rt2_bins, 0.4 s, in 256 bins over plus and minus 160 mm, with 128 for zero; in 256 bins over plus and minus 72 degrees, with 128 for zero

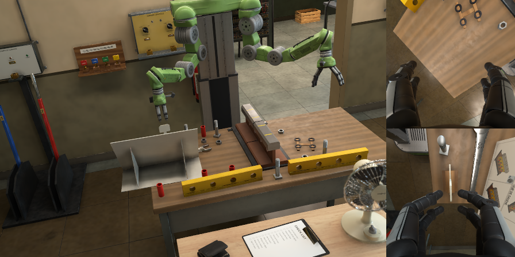R 376 -428 195, 1 0 -100, 100 4 1, 28, tips 18 -22 146, 18 22 147, -18 22 147, -18 -22 146. L 481 499 270, 25 0 -97, -68 -71 -18, 126, tips 18 74 147, 18 -74 147, -18 -74 147, -18 74 147. Base. Camera 2199 -455 1099, -87 9 -48, 17 98 -12

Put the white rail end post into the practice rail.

0 128 128 125 128 128 128 200 128 128 128 128 128 128 128 128 128 128 128 128 128 128 128 128 128 128 0 128 128 128 128 128 128 128 128 128 128 128 128 128 128 128
